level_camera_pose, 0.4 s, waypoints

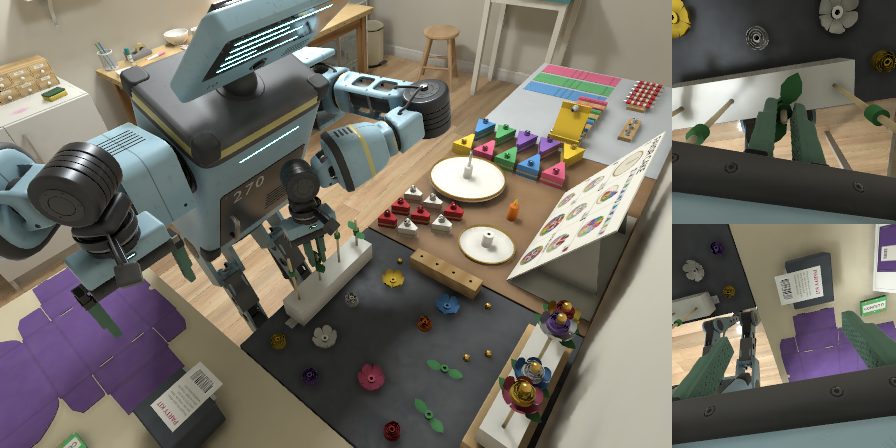R -297 455 346, 0 100 0, -65 0 -76, 110. L -93 686 617, 7 99 -12, -88 1 -47, 15. Base. Camera 819, -5 68 73, 100 7 0
R426614336500600500435500424110 L477671404507599488412501453015 B500500500

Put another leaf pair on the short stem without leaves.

L477675404507599488412501453013
